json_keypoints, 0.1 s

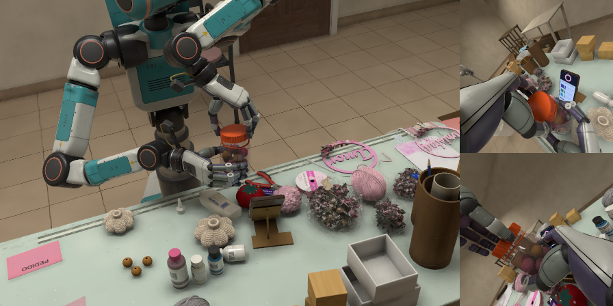R 540 71 172, 9 100 0, 100 -9 0, 62, tips 15 8 123, 20 87 122, 3 84 123, -13 86 120, -28 93 103. L 538 67 250, 5 -1 -100, -52 -85 -1, 60, tips 15 -11 123, 22 -85 123, 4 -86 123, -13 -77 120, -28 -78 107. Camera 1444 -208 876, -78 22 -59, 33 94 -8
{"right": {"points": [529.4, -48.5, 171.7, 499.0, 74.6, 171.8, 581.0, 67.4, 171.4], "thumb": [15.0, 8.2, 123.0], "index": [20.3, 86.9, 122.4], "middle": [3.0, 84.1, 123.4], "ring": [-13.0, 85.7, 119.7], "little": [-27.8, 92.7, 102.8]}, "left": {"points": [532.2, 69.1, 369.4, 516.9, 33.5, 249.1, 558.4, 101.4, 250.1], "thumb": [15.2, -10.8, 122.9], "index": [22.2, -85.3, 122.7], "middle": [4.4, -85.6, 123.1], "ring": [-12.5, -77.4, 119.5], "little": [-27.9, -78.2, 107.1]}}

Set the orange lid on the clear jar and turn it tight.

{"right": {"points": [529.7, -48.3, 171.8, 506.5, 74.1, 171.5, 573.6, 68.3, 171.2], "thumb": [17.8, 47.2, 111.0], "index": [20.2, 61.1, 120.7], "middle": [3.0, 73.4, 121.4], "ring": [-13.1, 80.5, 119.8], "little": [-27.7, 92.7, 102.8]}, "left": {"points": [532.0, 68.7, 368.9, 511.3, 47.8, 248.1, 563.9, 85.7, 250.0], "thumb": [14.8, -42.8, 112.8], "index": [20.4, -60.9, 120.7], "middle": [5.5, -69.7, 120.2], "ring": [-12.2, -73.6, 119.5]}}
